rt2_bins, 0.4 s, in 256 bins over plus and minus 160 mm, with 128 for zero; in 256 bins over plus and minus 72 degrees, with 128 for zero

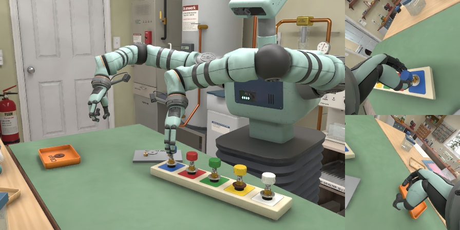R 541 -329 979, -5 17 -98, 96 29 0, 14, tips 14 20 90, 14 58 92, 6 36 62. L 505 -52 944, 0 0 -100, -79 -62 0, 26, tips 13 -20 104, 20 -58 105, 6 -58 106. Base. Camera 1191 576 1263, -72 -65 -23, -67 74 0

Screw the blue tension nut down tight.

0 128 128 128 128 128 128 208 128 128 128 128 128 128 128 128 128 128 128 127 128 128 129 228 128 120 127 127 132 128 128 132 127 128 128 128
